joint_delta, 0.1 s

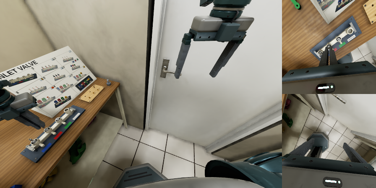R joints -13 137 40 125 -42 79 -121, 391 -267 316, 0 0 -100, -12 -99 0, 128. L joints 111 80 -104 130 -83 93 -100, 417 420 94, 0 0 -100, 50 -87 0, 6. Torso joints 638. Base. Camera 133 -13 515, 69 -12 -72, -18 -98 0

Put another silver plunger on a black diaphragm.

L498500499500498498500500 B500500500
